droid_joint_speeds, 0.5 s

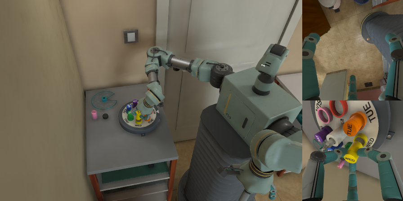R joints 84 60 -94 130 110 -133 66, 418 -371 934, 20 -43 -88, 64 74 -21, 26, tips 0 -23 145, 17 10 145, -18 11 145. L joints -14 130 42 115 -82 111 -80, 338 301 1220, 0 0 -100, 0 -100 0, 142, tips 0 82 147, 71 -41 147, -71 -41 147. Torso joints 371. Base. Camera 725 472 1930, -29 -64 -71, -91 41 0

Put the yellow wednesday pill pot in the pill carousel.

[-0.06, 0.01, 0.06, -0.09, -0.02, 0.09, -0.15, 0.92, 0.000, 0.000, 0.000, 0.000, 0.000, 0.000, 0.000, 0.000, 0.000, 0.00, 0.00, 0.00, 0.00, 0.00, 0.00, 0.00, 0.00, 0.000, 0.000, 0.000, 0.000, 0.000, 0.000, 0.000, 0.000, 0.000, 0.000, 0.000, 0.000, 0.000]
